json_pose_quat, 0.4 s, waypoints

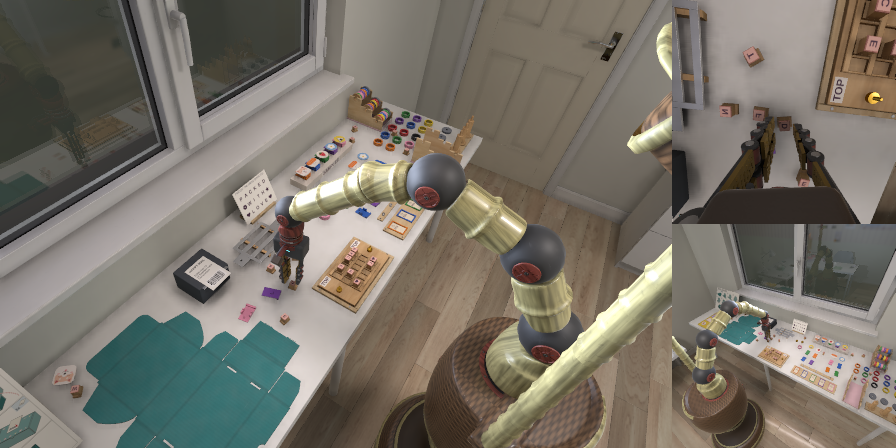R 643 251 59, -1 -1 -100, -88 -47 1, 27. Base. Camera 21 688 1085, 50 -48 -72, -64 -77 7
{"arm": {"position": [0.643, 0.251, 0.059], "rotation": [0.005, 0.859, -0.513, -0.003], "gripper": 0.027}, "base": [0.000, 0.000, 0.000]}

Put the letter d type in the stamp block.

{"arm": {"position": [0.643, 0.250, 0.041], "rotation": [0.004, 0.862, -0.506, -0.001]}}
